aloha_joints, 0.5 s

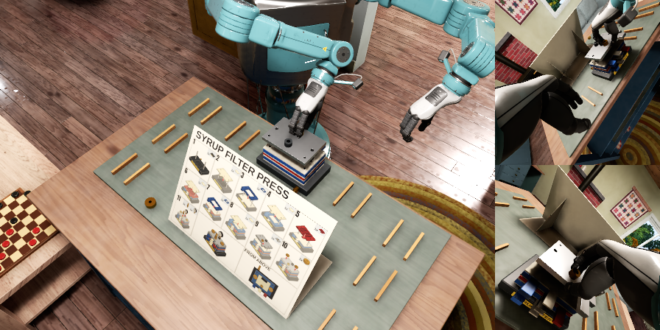R joints 123 -2 -113 97 75 -107 139, 527 -51 149, 17 -21 -96, 67 -69 28, 27, tips 15 25 124, 23 67 125, 7 67 125. L joints 104 42 -74 71 107 -76 -37, 621 219 209, 0 0 -100, -41 91 0, 34, tips 15 -22 124, 21 -71 125, 4 -71 125. Torso joints 204. Base. Camera 1297 -248 1012, -61 3 -79, 10 99 -3
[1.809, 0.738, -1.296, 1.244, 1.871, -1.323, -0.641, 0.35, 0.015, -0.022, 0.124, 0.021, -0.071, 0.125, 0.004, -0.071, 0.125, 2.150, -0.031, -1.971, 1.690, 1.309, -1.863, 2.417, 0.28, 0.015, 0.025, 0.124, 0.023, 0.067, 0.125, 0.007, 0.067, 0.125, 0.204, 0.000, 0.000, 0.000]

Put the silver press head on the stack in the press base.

[1.809, 0.738, -1.296, 1.246, 1.871, -1.322, -0.641, 0.35, 0.015, -0.022, 0.124, 0.021, -0.071, 0.125, 0.004, -0.071, 0.125, 2.087, -0.031, -1.944, 1.673, 1.246, -1.908, 2.412, 0.13, 0.017, 0.045, 0.118, 0.022, 0.057, 0.122, 0.006, 0.057, 0.121, 0.204, 0.000, 0.000, 0.000]
